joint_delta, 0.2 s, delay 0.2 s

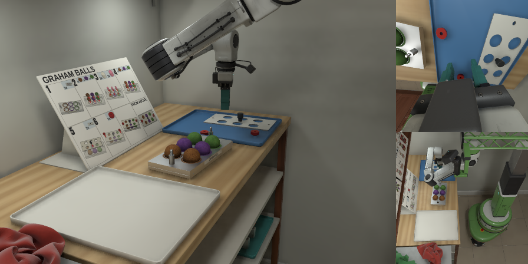R joints -16 58 95 112 -59 -98 -113, 580 -272 107, 0 1 -100, 30 -95 -1, 43. Torso joints 542. Base. Camera 128 958 448, 39 -86 -32, -91 -41 -1

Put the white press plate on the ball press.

R687499438349504527534500 T501 B500500500
